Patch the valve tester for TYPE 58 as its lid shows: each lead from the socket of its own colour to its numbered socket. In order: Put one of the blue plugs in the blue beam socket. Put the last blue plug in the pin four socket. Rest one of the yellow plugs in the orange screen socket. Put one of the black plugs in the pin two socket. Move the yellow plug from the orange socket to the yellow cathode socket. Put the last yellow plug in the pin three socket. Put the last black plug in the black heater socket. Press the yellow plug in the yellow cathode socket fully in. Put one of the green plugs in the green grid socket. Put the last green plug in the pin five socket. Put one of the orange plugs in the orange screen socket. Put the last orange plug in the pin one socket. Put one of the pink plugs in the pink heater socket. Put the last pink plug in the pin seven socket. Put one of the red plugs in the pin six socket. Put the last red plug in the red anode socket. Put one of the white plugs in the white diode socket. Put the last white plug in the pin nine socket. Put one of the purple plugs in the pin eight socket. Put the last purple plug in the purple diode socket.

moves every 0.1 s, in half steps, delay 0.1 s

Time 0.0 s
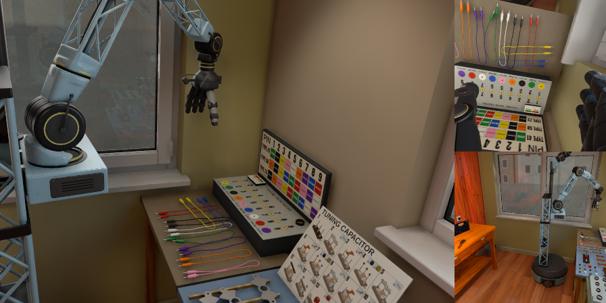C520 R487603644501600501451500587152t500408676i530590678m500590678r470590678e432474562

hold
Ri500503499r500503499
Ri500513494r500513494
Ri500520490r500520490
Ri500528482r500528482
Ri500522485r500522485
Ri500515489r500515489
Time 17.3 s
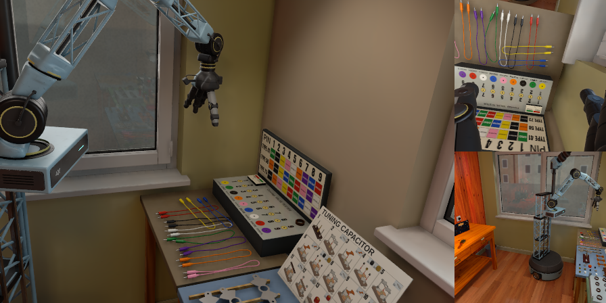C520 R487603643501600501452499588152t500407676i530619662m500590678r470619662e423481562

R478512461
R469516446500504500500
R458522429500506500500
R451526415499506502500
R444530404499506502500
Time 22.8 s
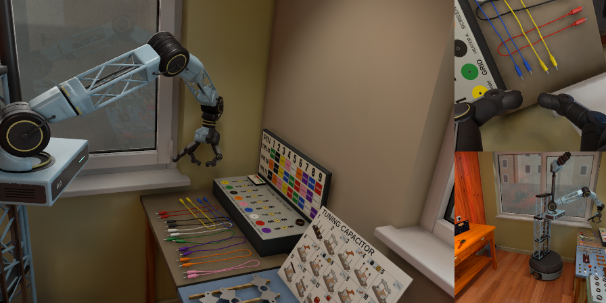C520 R488673672493598481400493503019t500477658i530625657m500520660r470625657e454545596

R501540498e500540497
R500540500e500540500
R500538500e500538500
R500536500e498536499
R500536500e498538499
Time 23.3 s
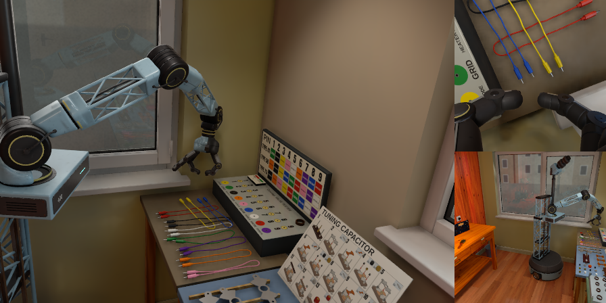C520 R488683672492598481400493503019t500477658i530625657m500520660r470625657e454554596

R500540500e498540499
R500538500e500538497
R500526500e498532496
R500512500e497518497
hold
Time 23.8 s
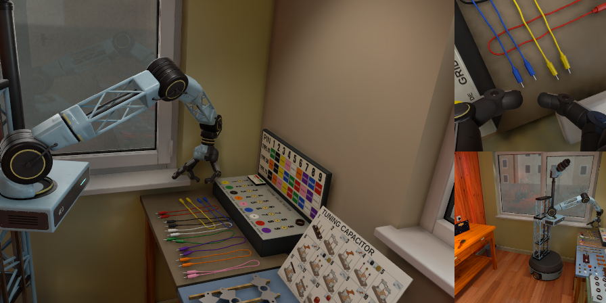C520 R488692672493598481400493503019t500477658i530625657m500520660r470625657e454565596

hold
R500500497
hold
hold
R498508490503496503500
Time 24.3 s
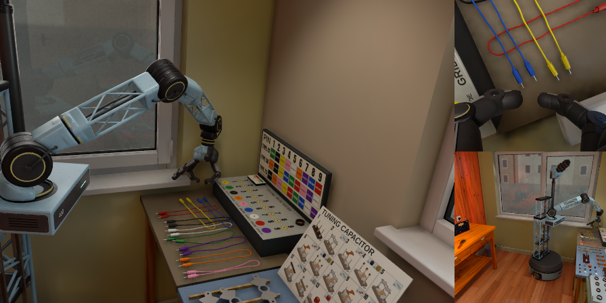C520 R488692672493598481400493503019t500477658i530625657m500520660r470625657e454564595

R497516479508492506500
R497526463512486510500
R493532452514480514500
R492538447516478516500
R492540447518480515500
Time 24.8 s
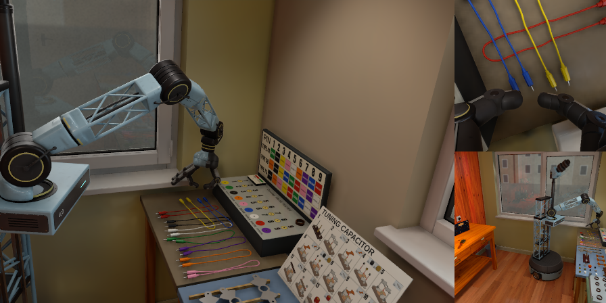C520 R487698664487598488402485490019t500477658i530625657m500520660r470625657e461565584

R495540456515484513500
R494538469511488509500
R496534486
R498530493502498501500
R499520494
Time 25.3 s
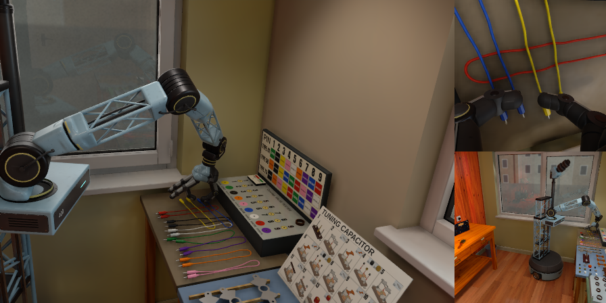C520 R485707656480598495405480477019t500477658i530625657m500520660r470625657e467569575

R496510492
R492504485
R489500478
R491488480t500499500
R495476488
